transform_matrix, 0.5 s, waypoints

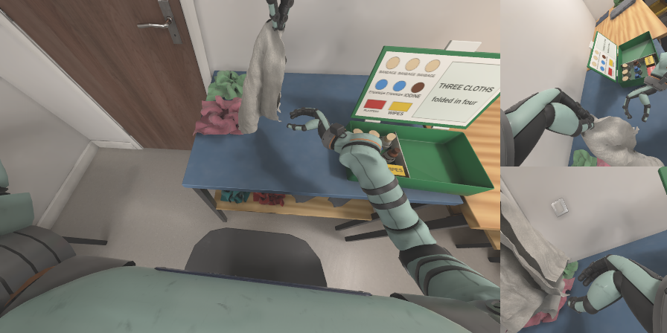R 500 -78 962, 21 92 -34, 97 -22 0, 31, tips 13 17 105, 18 61 105, 4 61 105. L 519 -4 1191, 0 0 -100, -66 75 0, 0, tips 14 -36 104, 18 -42 106, 3 -39 105. Base. Head 6 54. Camera 133 7 1341, 46 6 -88, 10 -99 -1
right matrix: 0.071 0.975 0.211 0.500 0.332 -0.223 0.917 -0.078 0.940 0.005 -0.340 0.962; gripper: 0.031; thumb: 0.013 0.017 0.105; index: 0.018 0.061 0.105; middle: 0.004 0.061 0.105
left matrix: -0.749 -0.662 -0.003 0.519 -0.662 0.749 0.003 -0.004 0.000 0.004 -1.000 1.191; gripper: 0.000; thumb: 0.014 -0.036 0.104; index: 0.018 -0.042 0.106; middle: 0.003 -0.039 0.105
base: 0.000 0.000 0.000
head: 0.101 0.949

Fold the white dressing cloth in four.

right matrix: 0.055 0.974 0.219 0.503 0.271 -0.225 0.936 -0.042 0.961 0.008 -0.277 0.964; gripper: 0.030; thumb: 0.013 0.018 0.105; middle: 0.004 0.062 0.105
left matrix: -0.757 -0.654 0.000 0.519 -0.654 0.757 0.002 -0.005 -0.002 0.002 -1.000 1.192; thumb: 0.016 -0.061 0.090; index: 0.015 -0.024 0.095; middle: 0.005 -0.031 0.100
base: 0.000 0.001 0.001
